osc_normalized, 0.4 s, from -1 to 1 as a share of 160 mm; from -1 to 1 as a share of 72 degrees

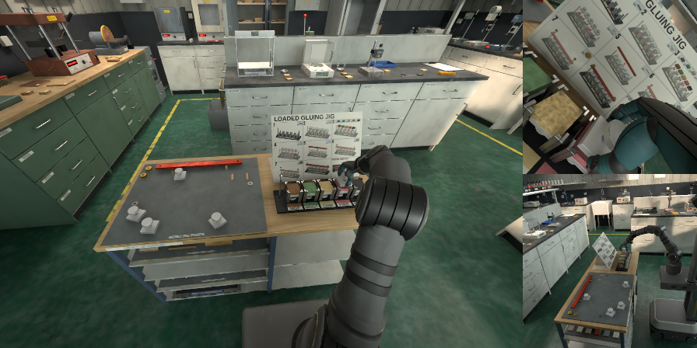R 549 -239 98, 0 0 -100, 100 -1 0, 45, tips 13 10 105, 18 68 105, 3 68 105. Base. Camera 23 150 632, 74 -8 -67, -10 -99 0

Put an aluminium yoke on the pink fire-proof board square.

[-0.002, 0.004, -0.022, 0.004, 0.010, 0.000, 0.24, 0.000, 0.000, 0.000, 0.000, 0.000, 0.000, 0.000, 0.000, 0.000, 0.000, 0.000, 0.000]
